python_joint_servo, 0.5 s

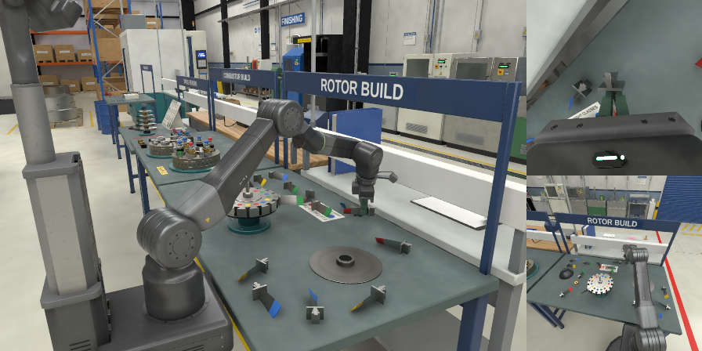R joints -18 63 42 11 64 -135, 769 198 59, 13 22 -97, -50 -83 -25, 5. Torso joints 472. Base. Camera -38 -854 593, 36 89 -29, 92 -38 -3
arm.servo_j([-0.309, 1.099, 0.741, 0.186, 1.115, -2.356])
arm.gripper.move(0.005)
torso.move(0.472)
base.move(0.000, 0.000, 0.000)

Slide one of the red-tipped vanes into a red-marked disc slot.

arm.servo_j([-0.539, 0.941, 0.954, 0.057, 1.000, -1.802])
arm.gripper.move(0.000)
